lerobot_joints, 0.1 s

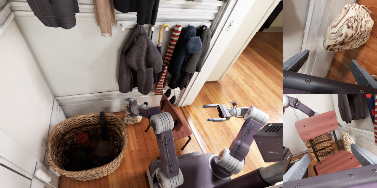R joints 49 44 93 57 105 37, 403 -256 462, 23 96 -17, 97 -24 -4, 110. L joints 8 35 102 88 -4 1, 622 280 351, 66 17 -73, -73 -8 -68, 110. Torso joints 24. Camera -54 459 1309, 62 -24 -75, -24 -96 12
{"right_j1.pos": 48.6, "right_j2.pos": 43.9, "right_j3.pos": 92.9, "right_j4.pos": 56.8, "right_j5.pos": 104.8, "right_j6.pos": 37.2, "right_grip.pos": 100, "left_j1.pos": 8.0, "left_j2.pos": 35.3, "left_j3.pos": 101.7, "left_j4.pos": 88.3, "left_j5.pos": -3.9, "left_j6.pos": 1.0, "left_grip.pos": 100, "t1.pos": 24.1}

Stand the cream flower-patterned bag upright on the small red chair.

{"right_j1.pos": 48.6, "right_j2.pos": 43.6, "right_j3.pos": 92.8, "right_j4.pos": 56.8, "right_j5.pos": 105.0, "right_j6.pos": 37.5, "right_grip.pos": 100, "left_j1.pos": 4.8, "left_j2.pos": 38.5, "left_j3.pos": 97.2, "left_j4.pos": 131.5, "left_j5.pos": -6.4, "left_j6.pos": -48.9, "left_grip.pos": 100, "t1.pos": 22.2}
